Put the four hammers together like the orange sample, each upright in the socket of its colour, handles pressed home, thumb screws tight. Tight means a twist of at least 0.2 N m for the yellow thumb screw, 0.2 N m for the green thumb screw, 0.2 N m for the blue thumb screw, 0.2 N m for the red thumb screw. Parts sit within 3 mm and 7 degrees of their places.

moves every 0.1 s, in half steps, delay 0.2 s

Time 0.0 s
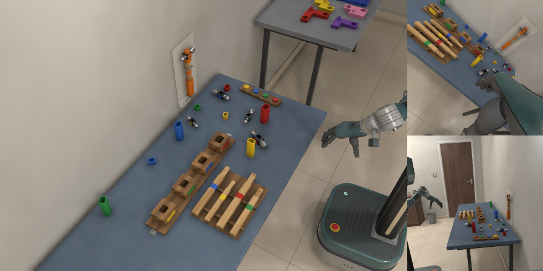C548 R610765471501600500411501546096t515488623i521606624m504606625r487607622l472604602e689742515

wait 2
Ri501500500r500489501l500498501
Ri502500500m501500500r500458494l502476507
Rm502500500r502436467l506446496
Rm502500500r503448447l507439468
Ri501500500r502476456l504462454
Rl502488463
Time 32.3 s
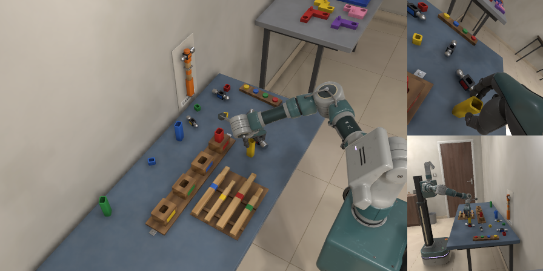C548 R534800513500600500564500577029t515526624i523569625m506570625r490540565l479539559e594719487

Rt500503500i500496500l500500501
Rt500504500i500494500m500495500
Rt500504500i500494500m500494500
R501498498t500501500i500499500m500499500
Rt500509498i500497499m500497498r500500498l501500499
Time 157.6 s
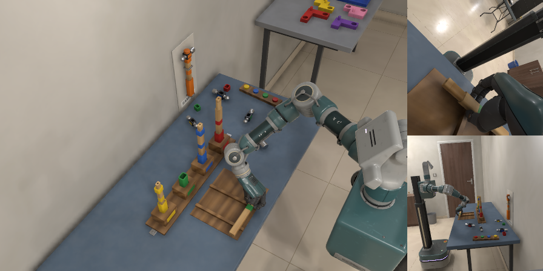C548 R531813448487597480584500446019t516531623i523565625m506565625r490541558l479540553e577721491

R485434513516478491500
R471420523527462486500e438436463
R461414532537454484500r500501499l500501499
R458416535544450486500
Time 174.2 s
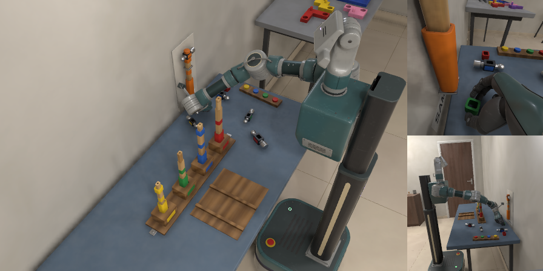C548 R477817586469587539579500562031t515525624i523571625m506570624r490540565l479540559e543736559

Rt500507499i500497500m500497500r500500498l500500499
Rt501515496i500493499m500494498r500500497l500500497
Rt501515496i499492499m500493498l501500497
Rt501509498r500500497l501500497
Rm499494499r500500497
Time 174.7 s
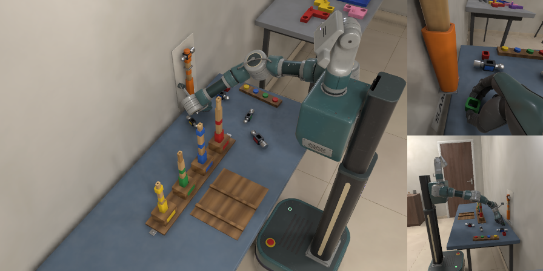C548 R477817586469587539579500562021t515532623i523567625m507567624r490540563l479540557e543736559

Rt501509498i500494499l500500498
Rt501511497m500494498r500500497l500500498
Rt501512497i500493498m500494498l500500498
Rt501513496m500493498r500501497l500501498
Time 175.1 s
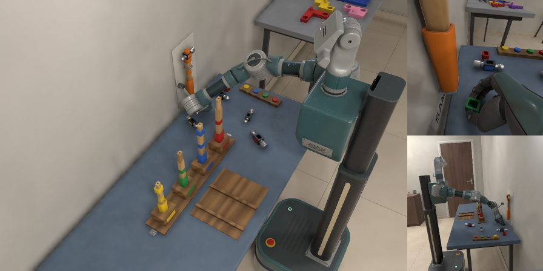C548 R477817586469587539579500562020t515531623i523566625m506566625r491540560l479540554e543736560

Ri499493498l500501498
R501496498t501514496
R501484496r499501499l500501499
R500468492502500499500
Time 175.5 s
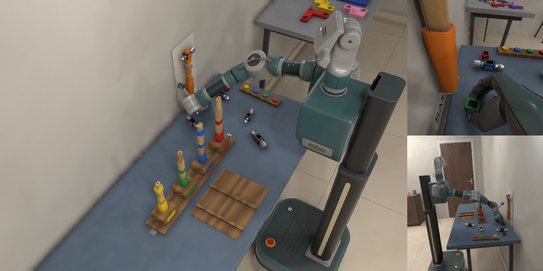C548 R477817586469587539579500562020t515531623i523566625m506566625r491541557l479541552e543736560

R495444474503500497500
R492428455503500495500r500501499l500501499
R489414439
R487410431501498498500
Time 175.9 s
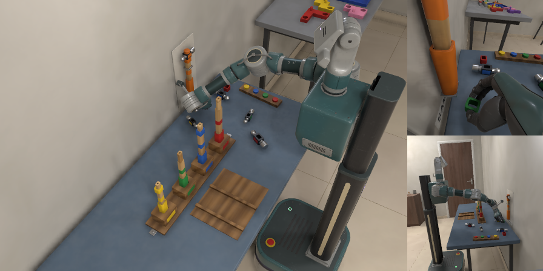C548 R476807581470587540579498562020t515531623i523566625m506566625r490541557l478542551e542729560

R487410429503492497500
R486412427503484497500
R488412427504470499500
R488412427506458500500
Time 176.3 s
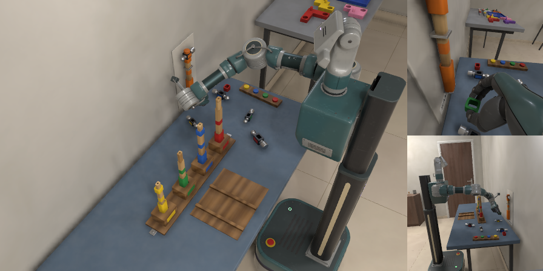C548 R473788567470586540575495567020t515531623i523566625m506566625r490542556l478542551e539718558

R488414428506452500500
R488416427505448503500
R485418425505446503500
R485420423507446502500
